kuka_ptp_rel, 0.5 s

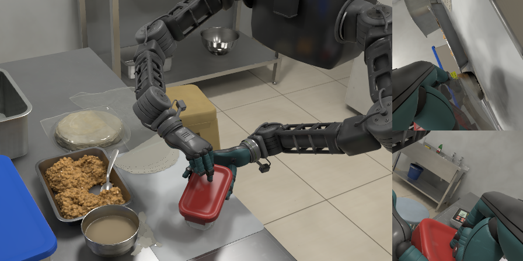R joints 62 12 -73 70 111 -49 -55, 527 148 117, -11 40 -91, 1 92 40, 0, tips 21 44 80, 17 50 125, 6 44 75, -10 40 67. L joints 71 44 -121 120 -32 -77 36, 513 152 74, 85 47 -24, -49 87 -1, 73, tips 21 -8 127, 26 -95 126, 2 -97 130, -13 -116 119. Torso joints 299. Camera 1280 856 918, -59 -60 -54, -73 68 5

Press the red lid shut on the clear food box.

R: PTP_REL {A1 2.81, A2 -11.10, A3 -3.74, A4 -8.53, A5 -6.68, A6 9.44, A7 11.11}
R: SET_index({index_x 0.1, index_y 1.7, index_z 1.0})
L: PTP_REL {A1 -2.86, A2 11.31, A3 -2.31, A4 -0.20, A5 -14.30, A6 4.02, A7 3.85}
L: GRIP(57.7)
